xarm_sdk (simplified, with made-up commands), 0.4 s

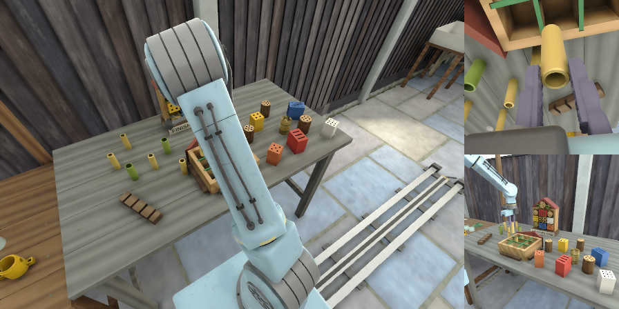R 550 -60 181, 0 -1 -100, -100 -1 0, 22. Base. Camera 7 143 716, 57 -35 -74, -53 -85 0
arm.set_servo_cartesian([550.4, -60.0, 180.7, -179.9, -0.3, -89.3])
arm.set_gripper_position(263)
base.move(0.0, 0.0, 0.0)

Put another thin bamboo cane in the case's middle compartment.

arm.set_servo_cartesian([527.0, -129.8, 179.8, -180.0, -0.4, -89.4])
arm.set_gripper_position(142)
